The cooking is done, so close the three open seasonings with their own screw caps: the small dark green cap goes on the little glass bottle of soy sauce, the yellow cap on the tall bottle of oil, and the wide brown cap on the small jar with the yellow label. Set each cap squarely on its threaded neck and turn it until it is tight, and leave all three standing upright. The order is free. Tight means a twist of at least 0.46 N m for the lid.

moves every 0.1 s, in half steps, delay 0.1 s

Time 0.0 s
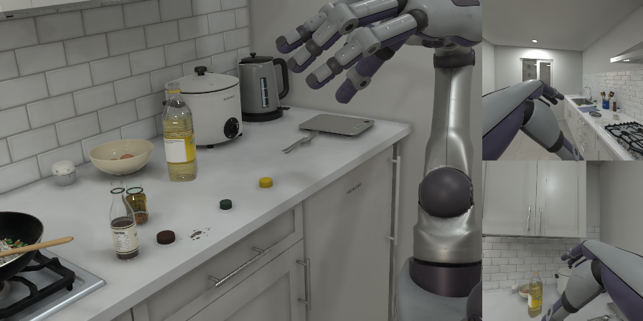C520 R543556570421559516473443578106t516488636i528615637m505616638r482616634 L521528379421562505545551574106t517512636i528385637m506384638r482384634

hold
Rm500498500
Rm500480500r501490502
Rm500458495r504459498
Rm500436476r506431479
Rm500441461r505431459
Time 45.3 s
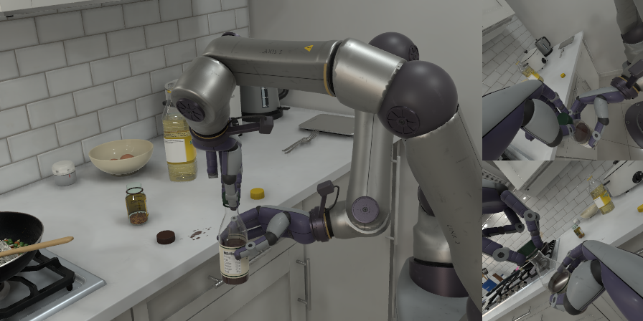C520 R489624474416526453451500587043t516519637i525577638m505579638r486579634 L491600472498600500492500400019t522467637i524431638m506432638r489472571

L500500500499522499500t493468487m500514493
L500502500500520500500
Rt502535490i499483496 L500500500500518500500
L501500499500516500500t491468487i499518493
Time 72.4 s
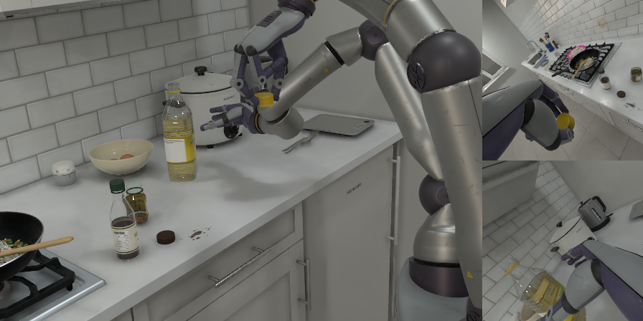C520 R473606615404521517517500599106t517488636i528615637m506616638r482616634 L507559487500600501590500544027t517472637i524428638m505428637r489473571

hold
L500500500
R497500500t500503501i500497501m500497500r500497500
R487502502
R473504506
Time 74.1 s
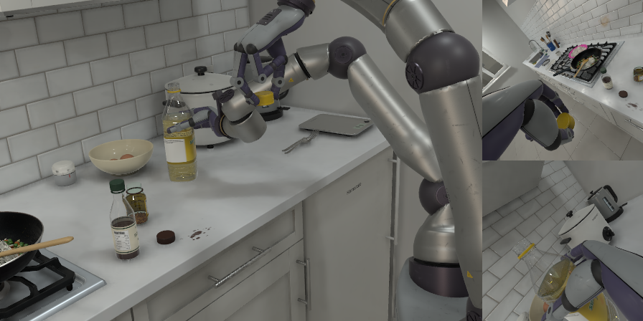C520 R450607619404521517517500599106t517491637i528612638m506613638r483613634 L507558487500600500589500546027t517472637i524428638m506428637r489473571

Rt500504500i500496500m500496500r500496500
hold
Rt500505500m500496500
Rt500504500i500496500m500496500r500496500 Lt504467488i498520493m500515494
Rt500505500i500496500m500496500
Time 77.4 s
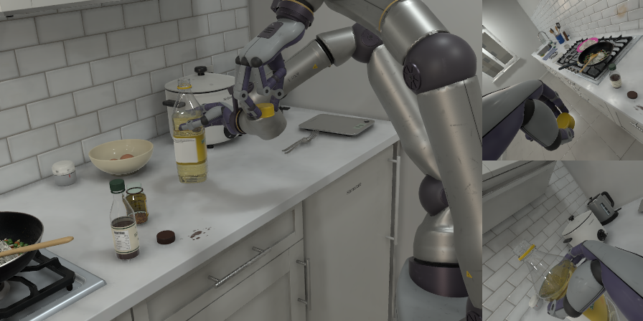C520 R461600593403521512513500599070t514507637i526593638m505595638r484596634 L507564487500600500582500557027t517472636i524428638m506428638r489473571

R540498402500494500500
R540496402501492501500
R540496402501492501500
R540498402499492501500
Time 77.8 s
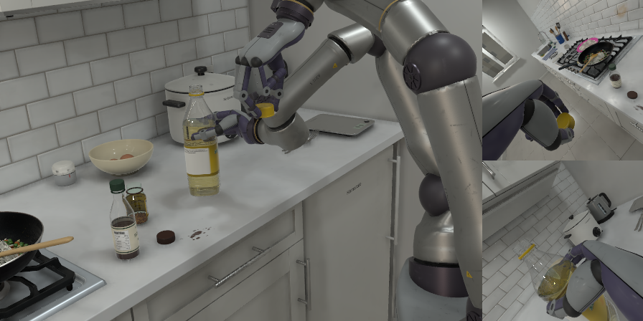C520 R471600572403521508508499600070t516507637i526593638m505595638r484595634 L507564487500600500582500557027t517472636i524428638m506428638r489473571

R541496405500492500500
R539496406500490500500
R539498406500488500500
R538498407500488500500
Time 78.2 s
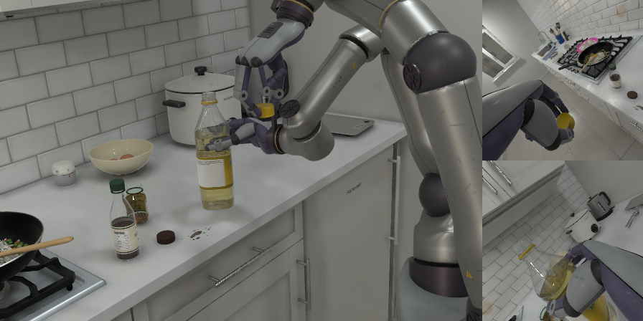C520 R480600551402521502502500600070t516507637i526593638m505595638r484595634 L507563487500600500582500557027t517472636i524428638m506428638r489473571

R539498409500488500500
R539498409500488500500
R537498409500486500500
R537498409499486501500
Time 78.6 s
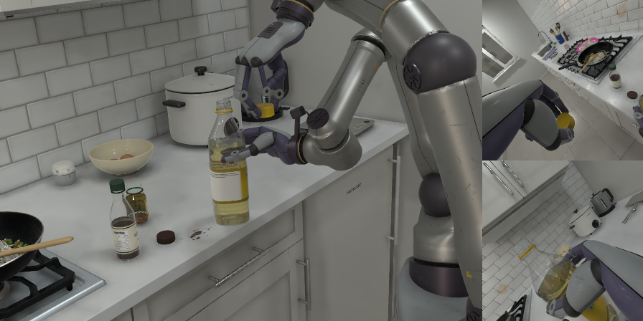C520 R488600531402521494494500600070t516507637i526593638m506595638r484595634 L507564487500600500582500557027t517472636i524428638m506428638r489473571

R537498412499486501500
R537498412500484500500 Lt502467488
R537498412501484501500
R537498412501486501500
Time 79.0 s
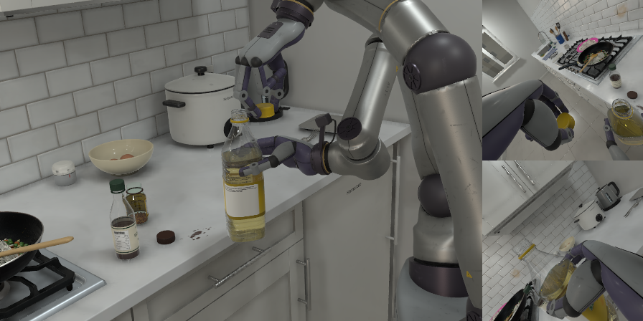C520 R495600515403521486485500599070t516507637i526593638m505595638r484595634 L507563487500600500582500557027t517472636i524428638m505428638r489473571

R537498412500486500500
R537498412500484500500
R533498422500486500500
R524498441500490500500
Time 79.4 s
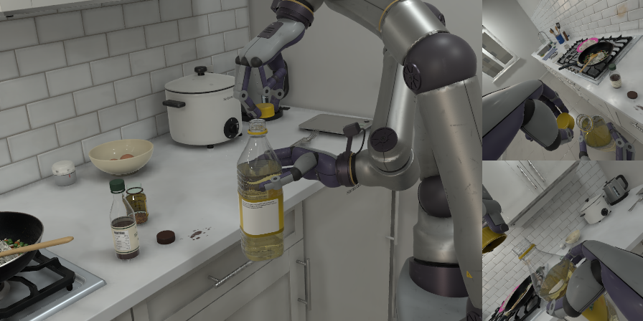C520 R505600493406521475474500597070t516507637i526593638m505595638r484595634 L507563487500600500582500557027t516472636i524428638m505428638r489473571

R514498464500494500500
R506498484500496500500
hold
hold
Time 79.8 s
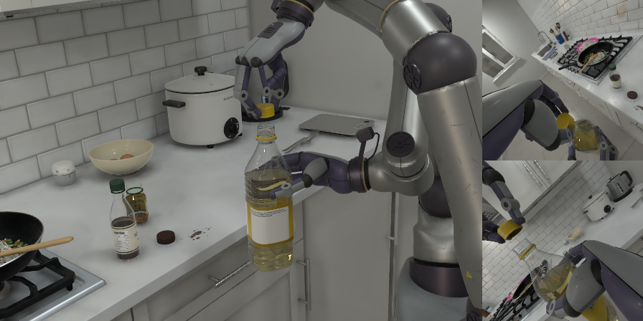C520 R507600487407521471471500596070t516507637i526593638m505595638r484595634 L507564487500600500582500557027t516472636i524428638m506428638r489473571

Lt504467488m500515494
hold
Rt506536494r500494500
L500502497
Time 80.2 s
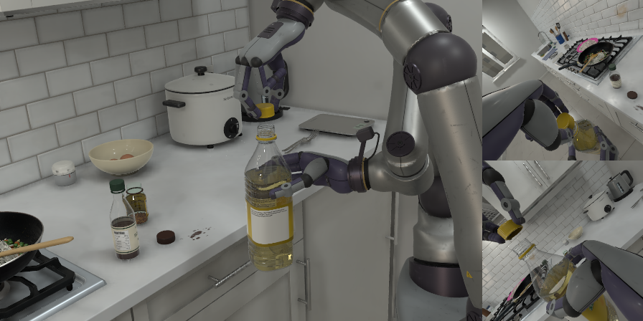C520 R507600487407521471470500596070t516507637i526593638m506595638r484595634 L507563487500600500582500557027t516472636i524428638m505428638r489473571

L502510491
L502514489
L504514490
L503510494
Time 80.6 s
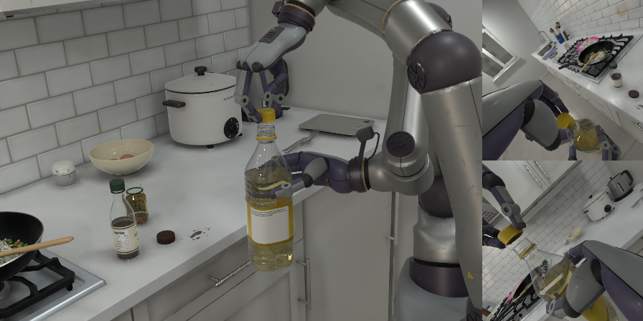C520 R507600487407521471470500595070t517507637i526593638m505594638r484594634 L507566485500600500582501557027t516472636i524428638m505428638r489473571

hold
L500502500
hold
hold
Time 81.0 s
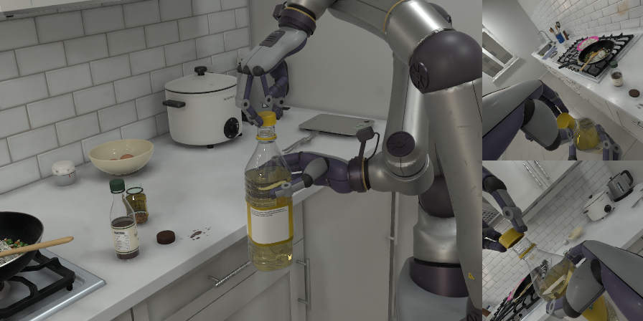C520 R507600487407521471470500595070t517507637i526593638m505594638r484594634 L507567484500600500582500557027t516472636i524428638m505428638r489473571

hold
L499502501
L499504501
L499504501t505468489i498521492
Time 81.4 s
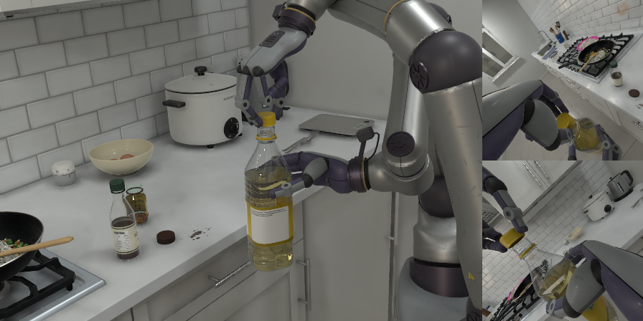C520 R507600487407521471470500595070t517507637i526593638m505594638r484594634 L507567485500600500582500557027t516472636i524428638m506428638r489473571

L500504500
L500506500
L500506500
L500504500
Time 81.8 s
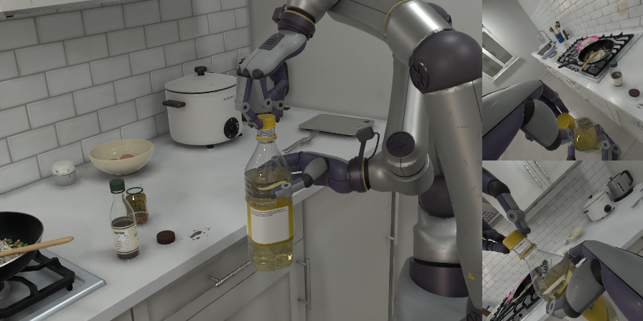C520 R507600487407521471470500595070t517507637i526593638m506594638r484594634 L507568485500600500582500557027t517472637i524429638m506429638r489473571

L500504500
hold
hold
Rt505535495i499481498r499495500
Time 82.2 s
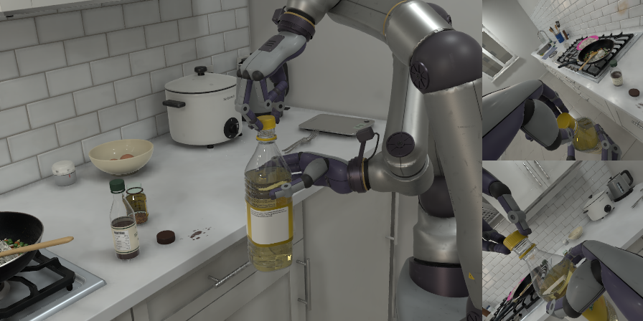C520 R507600487407521471470500595070t516507637i526593638m505595638r484595634 L507569485500600500582500557027t517472637i524429638m506429638r489473571

hold
hold
L501496501
L500490500
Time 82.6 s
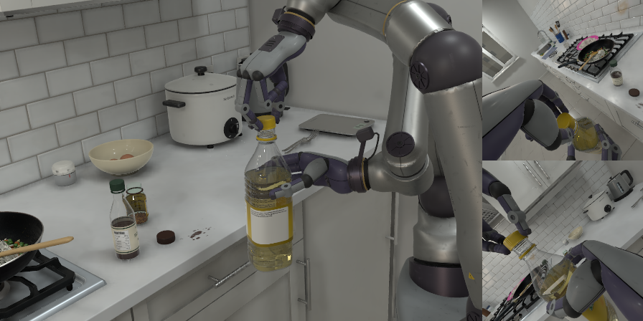C520 R507600487407521471470500596070t516507637i526593638m506595638r484595634 L507569485500600500582500557027t517472637i524429638m505429638r489473571

Ri499481498r499495499 L501492499503500500500
Ri499481498r499495499 L503498497504500501500t502467488
Ri499481498r499495500 L503500497503500503500
Ri499481498r499494500
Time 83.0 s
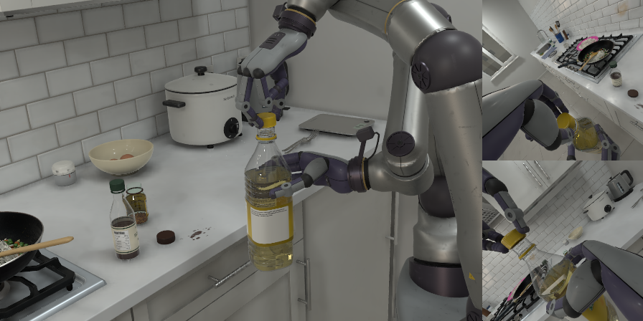C520 R507600487407521471470500595070t516507637i526593638m506594638r484595634 L507567484499600502582500557027t517472637i524429638m506428638r489473571

L500504500
Ri499481498r499495500 L500506500
Ri499481498r499495500 L500506500
Ri499481498r499495500 L500506500
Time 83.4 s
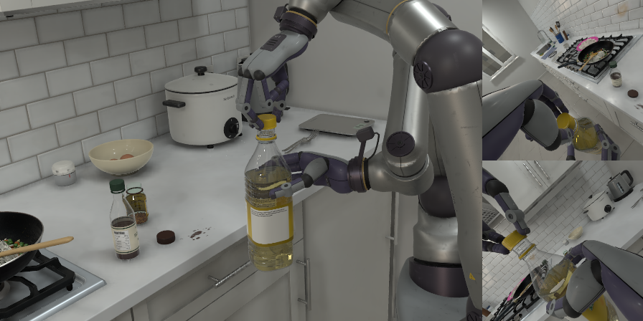C520 R507600487407521471470500595070t516507637i526593638m506594638r484595634 L507568484499600502582500557027t517472637i524429638m506428638r489473571

Ri499481498r499495500 L500504500
Ri499481498r499495500
Ri499481498r499495500
Ri499481498r499495500
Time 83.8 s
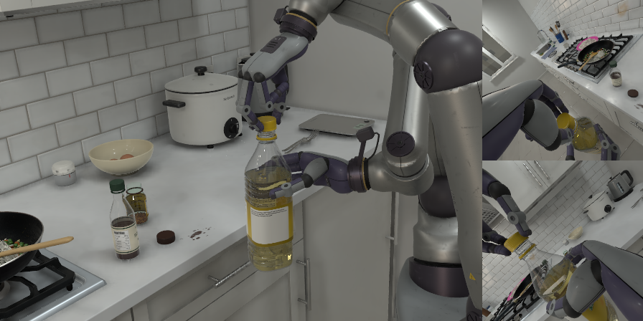C520 R507600487407521471470500595070t516507637i526593638m506595638r484595634 L507569484499600502582500557027t517472637i524429638m505428638r489473571

Ri499481498r499495500
Ri499481498r499495500 L500504500
Ri499481498r499495500 L500508500
Ri499481498r499495500 L500510500499500499500
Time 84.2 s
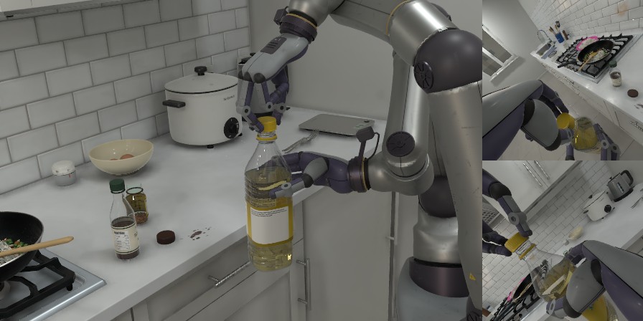C520 R507600487407521471470500595070t516507637i526593638m505595638r484595634 L507570484499600502582500557027t517472637i524429638m505428638r489473571

Ri499481498r499495500 L500508500497500497500
Ri499481498r499495500 L500506500
Ri499481498r499495500 L500504500499504499500
Rt506535495i499481498r499495499 L501502501499524499500
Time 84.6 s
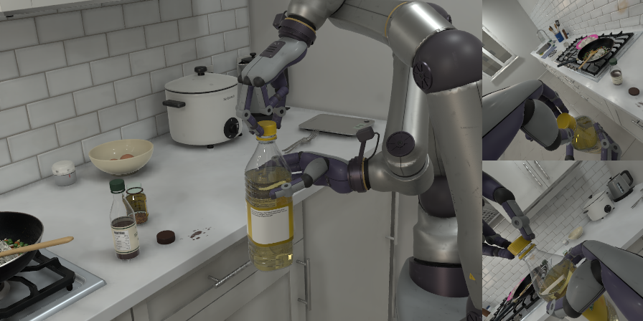C520 R507600487407521471470500596070t516507637i526593638m505595638r484595634 L507571484500600500582500557027t517472637i524429638m505428638r489473571

Ri499481498r499495499 L501500501500548500500
Ri499481498r499495500 L503500500501572499500
Ri499481498r499494500 L503500500501590499500
Ri499481498r499494500 L503500500503596500500
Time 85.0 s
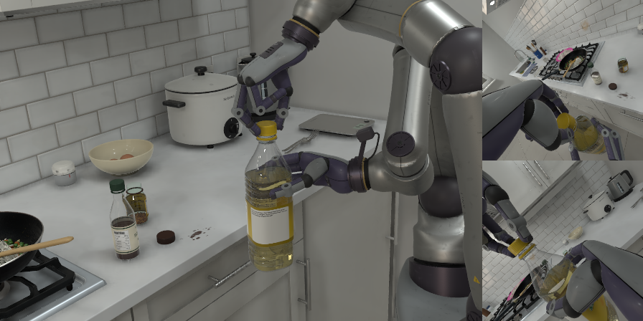C520 R507600487407521471470500595070t516507637i526593638m505594638r484595634 L507571485500600499598500519027t517472637i524429638m506428638r489473571

Ri499481498r499495500 L503500500503596500500
Ri499481498r499495500 L501500499501596499500
Ri499481498r499495500 L503500497501598499500
Ri499481498r499495500 L501500499503596500500
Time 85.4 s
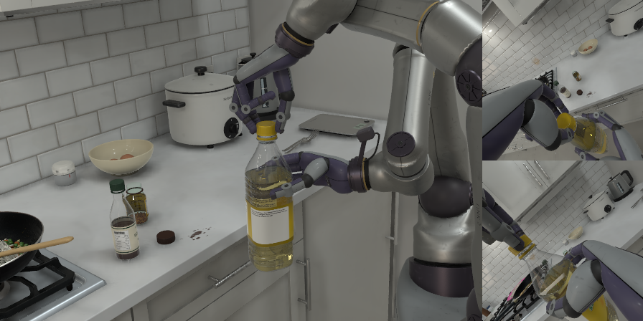C520 R507600487407521471470500595070t516507637i526593638m505594638r484595634 L508571485500600499586499449027t517472637i524429638m505428638r489473571

Ri499482498r499495500 L500500497504596498500
Ri499482498r499495500 L500500497501596499500
Ri499482498r499495500 L500500497501598499500
Ri499482499r499495500 L500500497501598499500
